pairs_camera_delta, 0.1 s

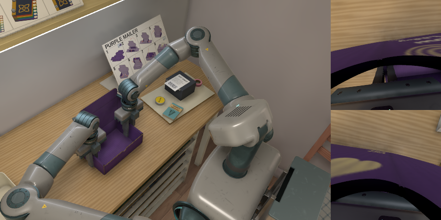R -166 98 1355, -10 69 72, 63 -51 58, 24. L -301 218 1242, -10 67 74, 63 -53 56, 9. Base. Camera 1097, 10 -68 -73

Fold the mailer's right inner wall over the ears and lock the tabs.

R: position x=+5 y=-7 z=+3 rotation rx=+0.5 ry=+0.8 rz=+0.0 grip=-9 | L: position x=-2 y=+7 z=+6 rotation rx=-0.5 ry=-0.1 rz=-0.2 grip=-5 | base forward=+0 left=+0 turn_left=+0.0
